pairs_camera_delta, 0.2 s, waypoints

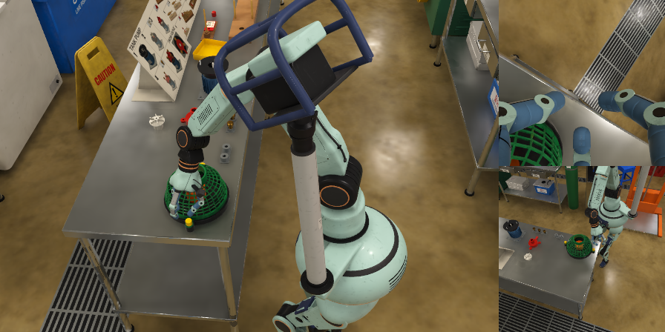R -210 140 1545, -19 89 42, -98 -14 -15, 37, tips 0 -27 146, 23 13 146, -23 13 146. Base. Camera 2169, -5 -69 -72

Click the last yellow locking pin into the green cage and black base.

position x=-4 y=-9 z=-35 rotation rx=-9.0 ry=+3.2 rz=+8.7 thumb thumb_x=+0 thumb_y=+1 thumb_z=+0 index index_x=+1 index_y=-1 index_z=+0 middle middle_x=+0 middle_y=+0 middle_z=-1 | base forward=+0 left=+0 turn_left=+0.0
